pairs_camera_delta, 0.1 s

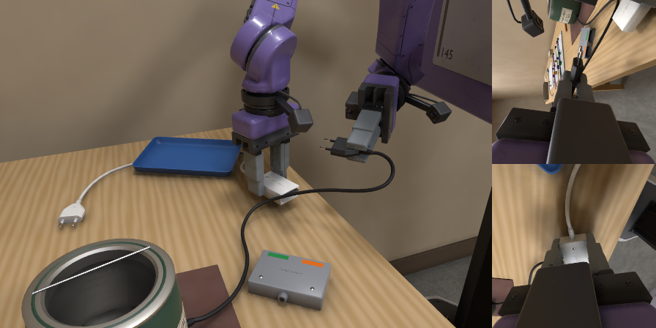R 35 27 644, 5 88 47, 77 -33 54, 39. L 160 -23 569, -47 65 -59, 18 73 67, 13. Camera 344, -3 -89 -45

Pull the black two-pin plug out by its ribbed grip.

R: position x=-1 y=+15 z=+6 rotation rx=-1.5 ry=+1.3 rz=+2.1 grip=-10 | L: position x=+0 y=-3 z=-1 rotation rx=-0.1 ry=-0.1 rz=+0.0 grip=-13
